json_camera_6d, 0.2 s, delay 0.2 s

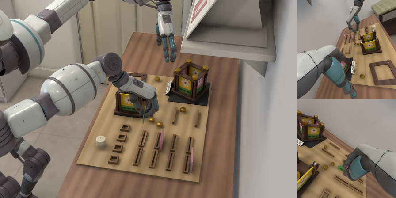R -15 48 1529, 5 78 63, 99 5 -14, 0, tips 22 48 152, 33 66 155, 9 67 154. L 69 -217 1793, -1 79 61, -28 -59 76, 119, tips 21 14 152, 30 -130 154, 6 -130 154. Base. Camera 1114, 0 -78 -62
{"right": {"position": [-0.015, 0.048, 1.529], "rotation": [0.134, -0.629, 0.765, 0.990, 0.046, -0.136], "gripper": 0.000, "thumb": [0.022, 0.048, 0.152], "index": [0.033, 0.066, 0.155], "middle": [0.009, 0.067, 0.154]}, "left": {"position": [0.069, -0.217, 1.793], "rotation": [-0.960, 0.162, -0.227, -0.279, -0.591, 0.757], "gripper": 0.119, "thumb": [0.021, 0.014, 0.152], "index": [0.030, -0.130, 0.154], "middle": [0.006, -0.130, 0.154]}, "base": [0.000, 0.000, 0.000]}

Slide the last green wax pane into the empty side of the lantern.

{"right": {"position": [-0.022, -0.036, 1.581], "rotation": [0.179, -0.623, 0.762, 0.983, 0.079, -0.167], "gripper": 0.000, "thumb": [0.024, 0.062, 0.147], "index": [0.032, 0.058, 0.152], "middle": [0.008, 0.061, 0.151]}, "left": {"position": [0.069, -0.216, 1.793], "rotation": [-0.960, 0.161, -0.228, -0.279, -0.590, 0.758], "gripper": 0.119, "thumb": [0.021, 0.014, 0.152], "index": [0.030, -0.130, 0.154], "middle": [0.006, -0.130, 0.154]}, "base": [0.000, 0.000, 0.000]}
